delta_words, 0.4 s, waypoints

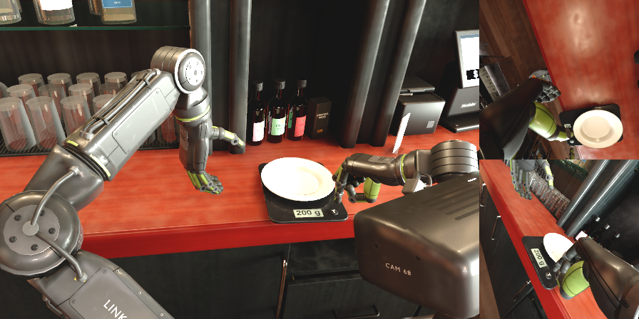R 221 469 581, -30 94 15, -69 -33 65, 0, tips 21 45 80, 18 48 124, 6 44 75, -10 40 67, -22 38 60. L -16 392 588, 69 62 37, 55 -79 29, 73, tips 15 -3 124, 21 -90 126, 4 -91 126, -13 -91 121, -28 -92 108. Camera 1628, 2 55 84, 100 -3 0

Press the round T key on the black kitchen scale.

R left 1 down 2 tipaway 0t501500501i499501500m500500500r500500500l500500501 L down 1 tipaway 0 close 1t500500500i500500500m500500500r500500500l500499500
